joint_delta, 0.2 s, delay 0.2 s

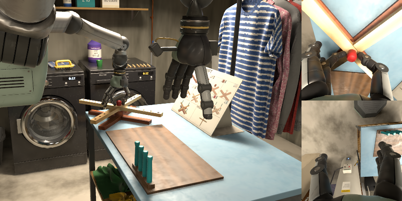R joints -14 133 24 125 -67 36 57, 415 -336 379, 0 0 -100, 0 100 0, 126, tips 0 -75 145, 23 74 147, 0 74 147, -23 74 147. L joints 90 58 -121 54 -67 19 -90, 525 602 88, -3 -2 -100, 100 1 -3, 28, tips 0 23 144, 23 -80 144, 0 -22 147, -23 -80 144. Torso joints 799. Base. Camera 82 -922 580, 36 89 -29, 93 -37 2

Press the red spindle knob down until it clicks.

R501500500500500500500500 L519508502514483493499504t500503500i500497498m500499500r500496498 B500500500
